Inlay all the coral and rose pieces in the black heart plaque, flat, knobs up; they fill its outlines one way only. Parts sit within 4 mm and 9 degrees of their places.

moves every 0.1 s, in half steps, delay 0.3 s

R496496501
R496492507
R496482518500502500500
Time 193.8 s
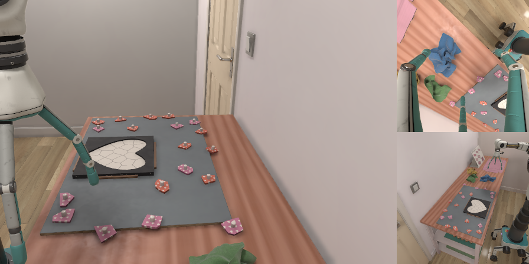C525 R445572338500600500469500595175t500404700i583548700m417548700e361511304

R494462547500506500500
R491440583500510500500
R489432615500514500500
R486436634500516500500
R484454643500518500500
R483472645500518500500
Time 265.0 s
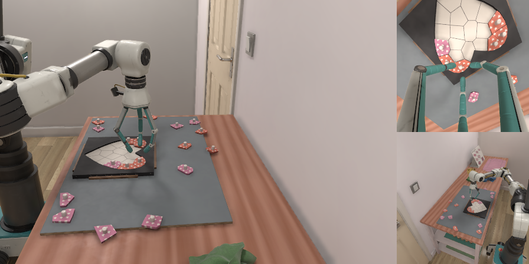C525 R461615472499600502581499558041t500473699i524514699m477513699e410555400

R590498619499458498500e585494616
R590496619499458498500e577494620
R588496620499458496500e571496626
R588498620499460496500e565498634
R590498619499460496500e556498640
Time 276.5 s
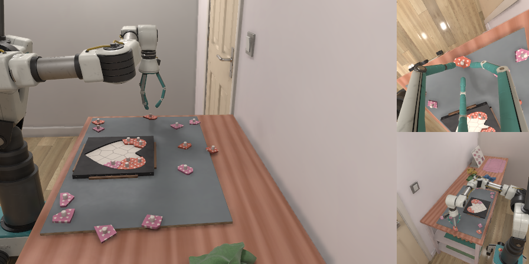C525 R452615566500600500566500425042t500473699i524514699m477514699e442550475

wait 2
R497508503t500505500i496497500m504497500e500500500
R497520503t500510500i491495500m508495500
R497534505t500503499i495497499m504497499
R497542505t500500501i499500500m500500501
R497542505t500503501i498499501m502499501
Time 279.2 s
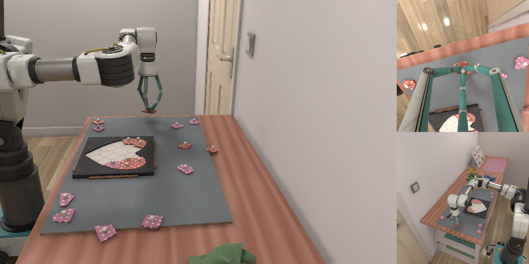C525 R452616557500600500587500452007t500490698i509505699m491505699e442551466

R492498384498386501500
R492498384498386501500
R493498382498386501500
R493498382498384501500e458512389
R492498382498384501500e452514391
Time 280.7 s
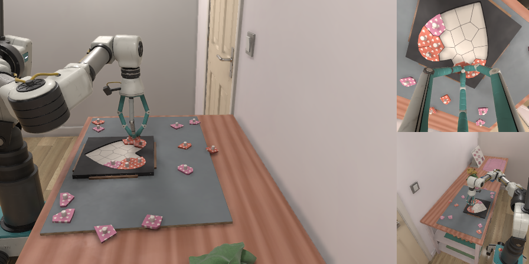C525 R449615487500600501473499596007t500491698i509505699m492505699e414559403

R496526478498476499500
R498520492
R498512501
R499506502
hold
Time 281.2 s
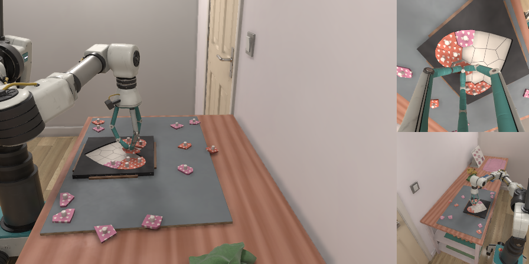C525 R449620477500600500444500583007t500491698i509505699m492505699e407562397

hold
hold
R498500501501498504500e497496497
R498504501502496506500e498496499
R498508501
R498510501
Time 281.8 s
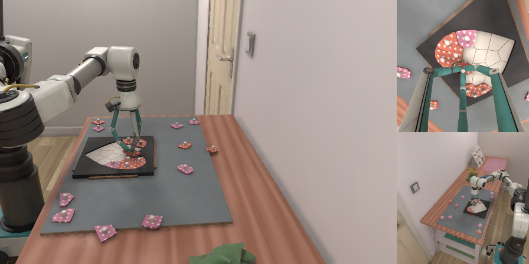C525 R449621477500600499444501583007t500491698i509505699m492505699e407562397

R502508499
R507506496
R507504496
R505504497
R502502499
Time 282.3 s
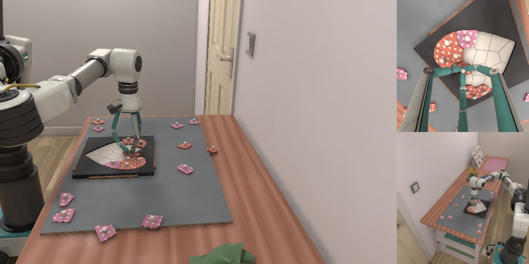C525 R449623477498600500442499582007t500491698i509505699m492505699e407562397

hold
hold
hold
hold
hold
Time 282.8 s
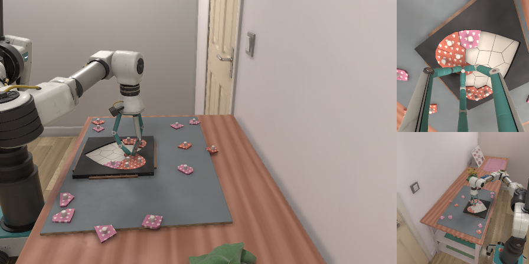C525 R450624476498600500442499582007t500491698i509505699m492505699e407562397

R501498502
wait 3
Rt500504499i493496498m506496498
R499500502t500499500i499500500m500500501
R499498502i501500500m499500500
R499496502t500498500i501501500m499501500
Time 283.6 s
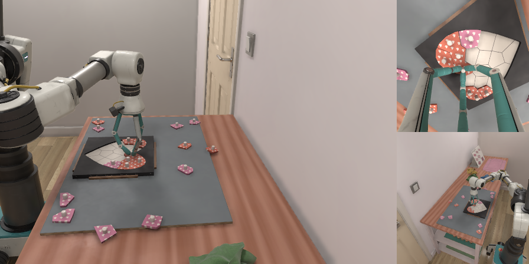C525 R450624476498600500442499582009t500490699i510506699m491506699e407562397

R499490502t500498500i501501500m498501500
R499480502t500501500i499500500m500500499
R501464504t500495500i504502500m495502500
R510450508t500489500i509505500m490505500
R535450524t500486501i512506500m488507501
R567458540t500490501m491505500
R593472556
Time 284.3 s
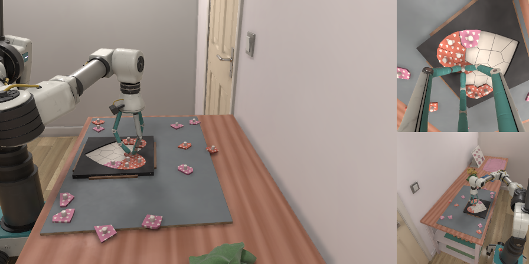C525 R451621477498600500442499582016t500486699i513508699m488507699e408561398

R613484567499500498500m498501500e578494583
R623492573i501501500e578494591
R625496574499500496500
R625498572
R618498570
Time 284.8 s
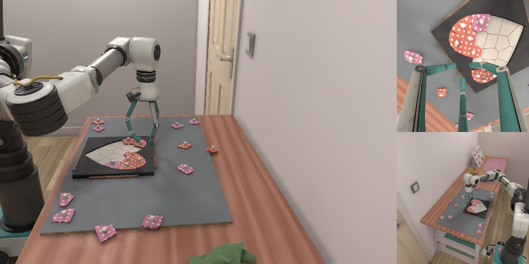C525 R467615486498600500442498582041t500473700i523513699m477514699e422559411

R596500557501500496500
R570502544
R540504525
hold
R506502507
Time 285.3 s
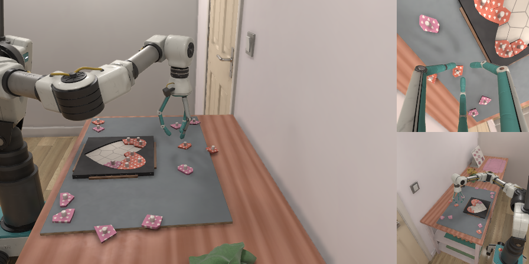C525 R490615499498600500442499582042t500473700i524514699m476514699e433559430

R501500504499500498500
hold
hold
hold
R496506501t500503500i498499500m502499500
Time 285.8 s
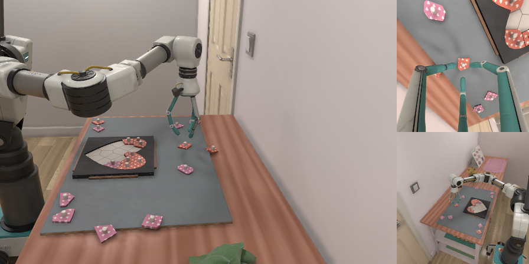C525 R494616501500600500442499582042t500473700i524514699m476514699e434559433

R496518501t500505500i493496500m507496500
R494532502t500505500i491495500m508495500
R494540502t500505500i496498500m504498500
R497542503t500501500e499516498
R497536503t500505498i495497498m505497498
R497528503t500502500i498499500m502499500
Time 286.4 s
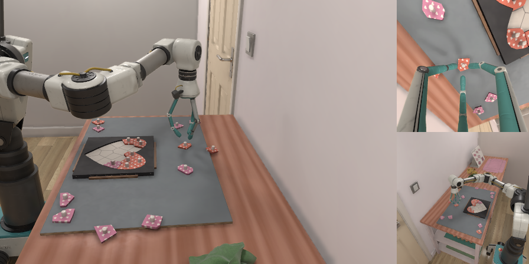C525 R494619501500600500442500582027t500478700i517510699m483510699e434562432

R498516501t500504501i497498501m503498501
R498508501t500502501i498499501m502499501
Rt500505500i496498500m504498500
Rt500506500i495497500m504497500
Ri496497500m504497500
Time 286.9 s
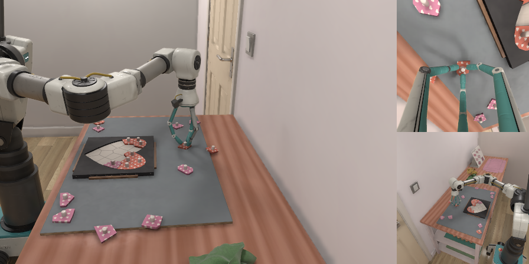C525 R493626501500600500442500582020t500483700i514508700m486508700e434563432

Rt500501500i498499500m501499500
Rt500505498i493496497m506497497
Rt500509496i488493495m511494495
R497490503t500511496i487492494m513493495
R497478503499502498500m512493495
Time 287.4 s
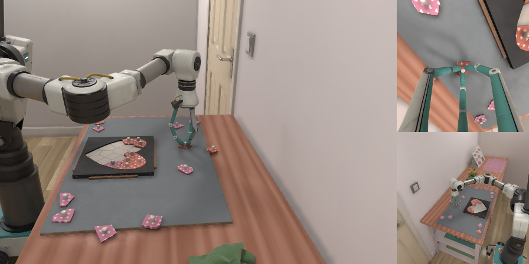C525 R493626501500600500442500582010t500488700i510506700m490505700e434563432

R494456502499508498500
R487440499500520500500
R474438495500548500500
R460448490500574500500
R449468487500598500500e483488467
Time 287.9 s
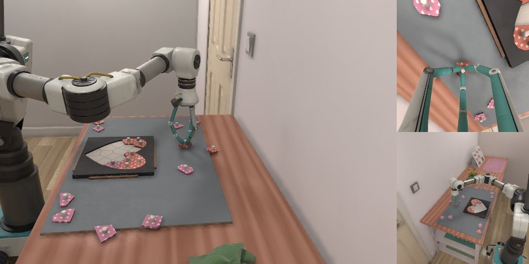C525 R493623501500600500444500583007t500490699i508505699m492505699e434561431

R442482484500610500500e480492462
R440492483500616500500e477496459
R440496483501618502500e477500459
R440496483501620502500
R440496483501620502500
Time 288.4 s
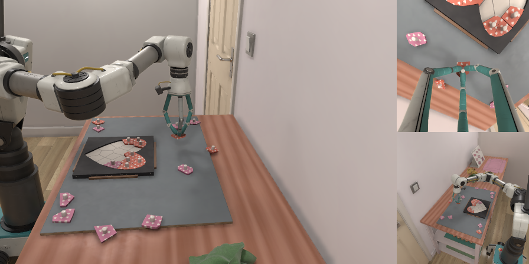C525 R485615499501600500497500600007t500490699i508505699m492505699e431559425

R438496483500620500500
R438498483500620500500
R438498483500620500500e474496464
R438498485501620502500e474494465
R440498485500620500500e472494464
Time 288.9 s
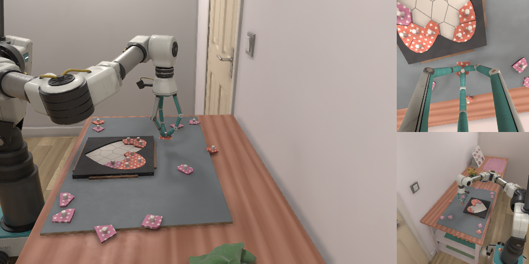C525 R473615495501600500571500571007t500490699i508505699m492505699e426559417

R440498485500620500500e472496464
R440498483500620500500e469496463
R438498483501620502500
R440500485501618502500
R443504486500612500500
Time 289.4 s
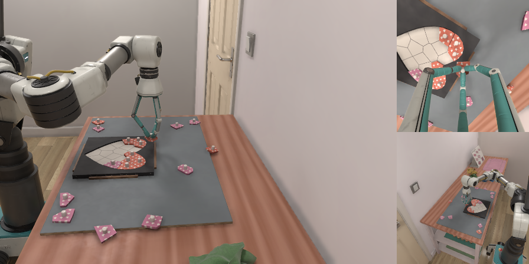C525 R462615492501600500600499496007t500490699i508505699m492505699e420557410

R451514488500594500500
R463524491500574500500
R476528494500548500500
R485528498
R494520500
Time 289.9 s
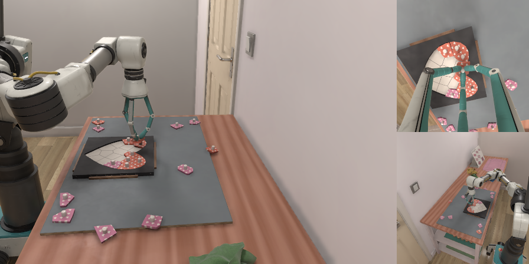C525 R451616488500600500571499429007t500490699i508505699m492505699e416558405

R496512501
hold
Rt500509497i488491494m511492495
hold
hold
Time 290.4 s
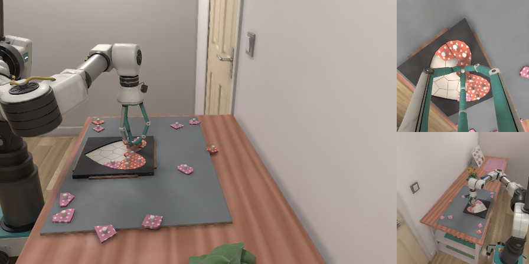C525 R449621487500600500559500419007t500490699i508505699m492505699e415560404

R499502502501502498500
R499506502
R499510502501502498500
R499510502
R502508501
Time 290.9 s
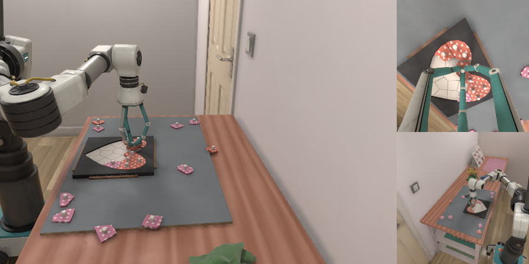C525 R449622487501600500559500419007t500490699i508505699m491504699e414560403

R504506501
R506504500
hold
hold
R499500502
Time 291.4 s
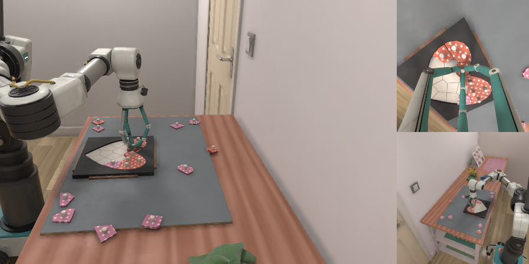C525 R450624488501600500558500419007t500490699i508505699m491504699e414561403

hold
hold
hold
Rt500505499i494496498m506496498
R498500501t500499500i499500500m500500501
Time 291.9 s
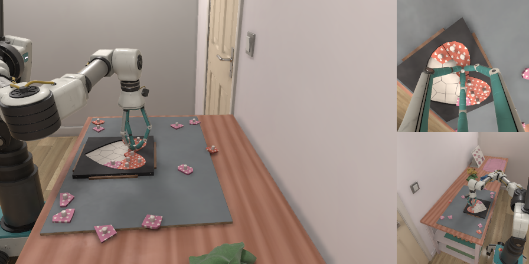C525 R450624488501600501558500419007t500490699i509505699m491505699e414561403

R498498501i501500500m499500500
R498496501t500498500i501501500m499501500
R498490501t500498500i502501500m498501500
R499482502t500501500i499500500m500500499e497488497
R503464503t500496500i504502500m495503500
R511450503t500489500i510505500m490506500
R537448509t500486500i513507500m488507501
R568456513
R598472518
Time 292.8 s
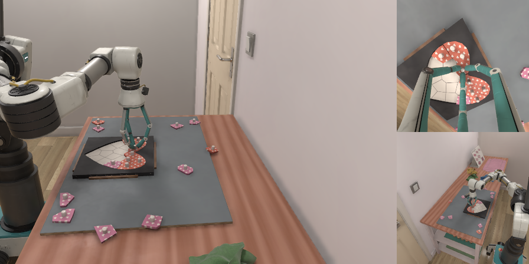C525 R451620488502600501558500419021t500482699i514508699m485508699e415559403

R619484520m498501500
R629492519m499501500e549498561
R632496523e551496569
R632498523e553496577
R634498522499500498500e553498581
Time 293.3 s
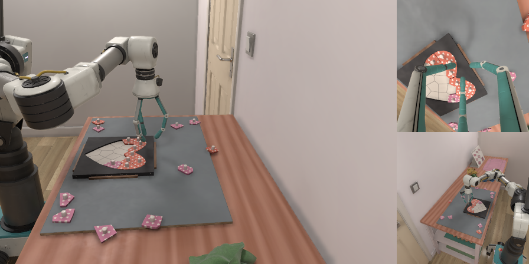C525 R467615490501600501558500419041t500473699i523513699m477513699e422557413

R634498522e553496589
R634496520499500498500
R630496521
R621498520499500498500
R598502518
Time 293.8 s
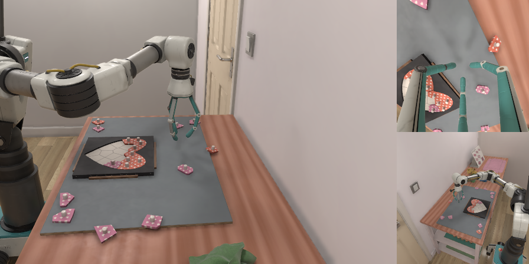C525 R494615495500600501558501419041t500473699i523513699m477514699e433556430

R571502512
R541502508499500498500
R521502503
hold
hold
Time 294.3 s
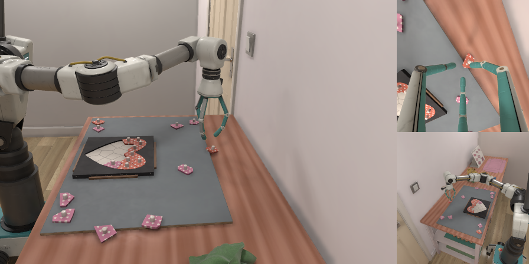C525 R515615498500600501558501419041t500473699i523513699m477514699e439555447

hold
hold
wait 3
R494496502
hold
hold
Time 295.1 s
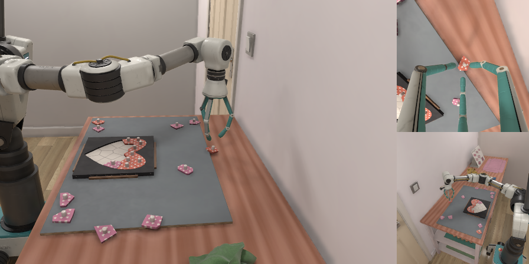C525 R517616498500600500558500419041t500473699i523513699m477514699e440555448

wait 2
R501510502t500505500i495498500m504498500
R504522499t500509500i492495500
R506538498t500504500i496498500m504498500
R508546498t500504500i496498500m504498500e506518513
R504544501i498499500m504498500
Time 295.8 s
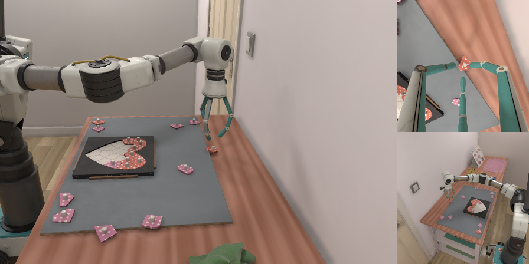C525 R517616498500600500558500419036t500476699i521512699m478513699e440556448

R502538499t500504500i496498500m504497500
R498528501t500504500i496498500m504497500
R498518501t500504500i496498500m504497500
Rt500504500i496498500m504498500
Rt500504500i496497500m504498500
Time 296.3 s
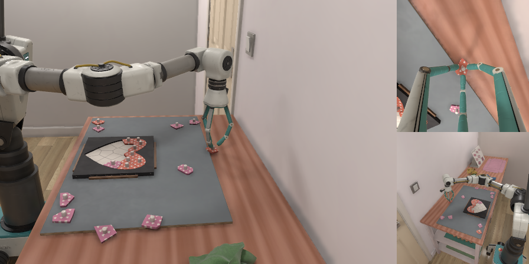C525 R519625498500600500558500419021t500483699i514509699m485509699e440559449

Rt500504500i496497500m504498500
Rt500504500m504498500
Rt500502499i496498498m504498499
Rt500506497i491495495m508495496
R497498503t500509496i486492494m513492494
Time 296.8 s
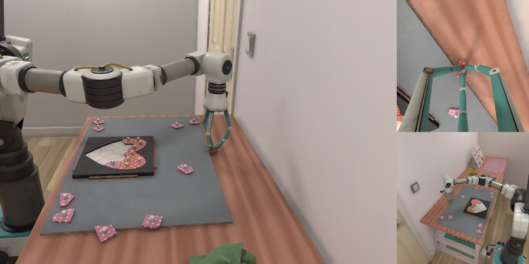C525 R519627498500600500558500419009t500489699i510506700m490506699e440560448

R497488503
R496474501
R487448497i488493495
R473426491498498501500
R441424480498494501500i488494495
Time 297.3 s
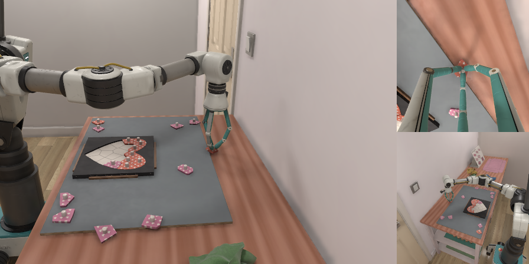C525 R519626498500600500558500419007t500490698i508505699m491505699e440560449

R407436469498490501500e467480407
R379458458500486500500e454490382
R363476452501484502500e441500373
R356490449501484502500e437506378
R354496450501484502500e429508382
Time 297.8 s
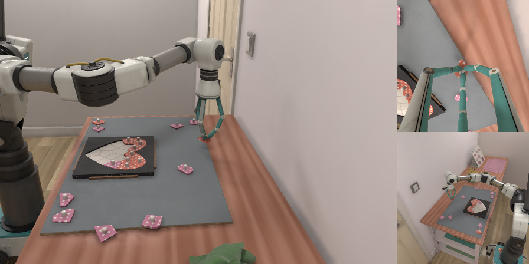C525 R507614493501600500562499421007t500490698i508505699m491505699e435555435

R352498450501484502500
R354498450501484502500
R364500455499486504500
R380500460499488504500
R412500472499490502500
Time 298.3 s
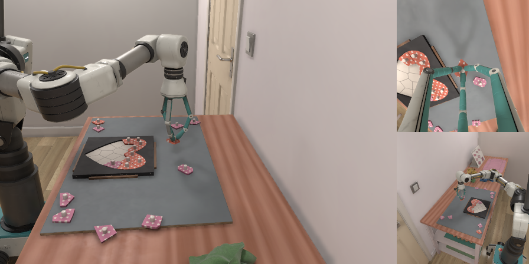C525 R476613482501600500571499429007t500490698i508505699m491505699e422556411

R443498482
R469496494
R485498498
hold
R496498501501500502500
